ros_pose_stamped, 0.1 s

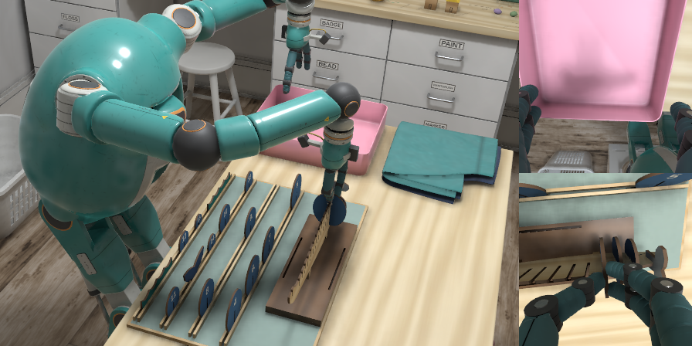R 583 -121 143, -2 7 -100, 2 100 6, 0, tips 0 -8 145, 12 7 147, -12 8 146. L 373 287 189, 1 0 -100, 0 -100 0, 126, tips 0 75 145, 12 -74 147, -12 -74 147. Base. Camera 830 -1384 1062, -25 78 -57, 94 33 4
right_pose: {position: {x: 0.5829, y: -0.1210, z: 0.1428}, orientation: {x: -0.012, y: -0.999, z: -0.032, w: 0.008}}
right_gripper: {position: 0.0000}
right_thumb: {thumb_x: 0.0000, thumb_y: -0.0077, thumb_z: 0.1450}
right_index: {index_x: 0.0115, index_y: 0.0073, index_z: 0.1469}
right_middle: {middle_x: -0.0115, middle_y: 0.0081, middle_z: 0.1461}
left_pose: {position: {x: 0.3725, y: 0.2872, z: 0.1889}, orientation: {x: -1.000, y: 0.001, z: -0.003, w: 0.001}}
left_gripper: {position: 0.1261}
left_thumb: {thumb_x: 0.0000, thumb_y: 0.0751, thumb_z: 0.1454}
left_index: {index_x: 0.0115, index_y: -0.0740, index_z: 0.1466}
left_middle: {middle_x: -0.0115, middle_y: -0.0740, middle_z: 0.1466}
base: {forward: 0.0000, left: 0.0000, turn_left: 0.000}

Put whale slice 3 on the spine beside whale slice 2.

right_pose: {position: {x: 0.5828, y: -0.1210, z: 0.1430}, orientation: {x: -0.012, y: -0.999, z: -0.032, w: 0.009}}
right_gripper: {position: 0.0015}
right_thumb: {thumb_x: 0.0000, thumb_y: -0.0100, thumb_z: 0.1452}
right_index: {index_x: 0.0115, index_y: 0.0095, index_z: 0.1470}
right_middle: {middle_x: -0.0115, middle_y: 0.0102, middle_z: 0.1461}
left_pose: {position: {x: 0.3727, y: 0.2875, z: 0.1890}, orientation: {x: -1.000, y: 0.001, z: -0.003, w: 0.001}}
base: {forward: -0.0001, left: 0.0000, turn_left: 0.000}
